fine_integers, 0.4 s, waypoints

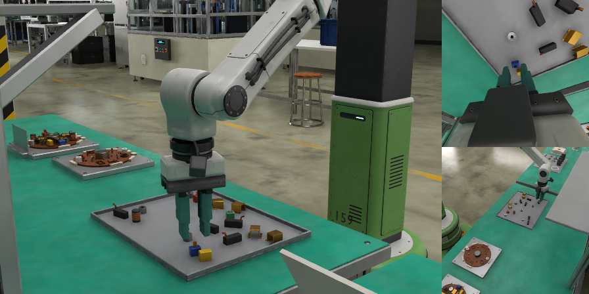R 768 300 52, 0 0 -100, -94 33 0, 24. Base. Camera 1264 1003 411, -60 -76 -25, -78 62 -1
76818,30008,5184,18127,-25614,-10,2449,0,0,0

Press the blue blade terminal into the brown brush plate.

76749,29931,2238,18286,-25601,-48,2449,8,-6,-3
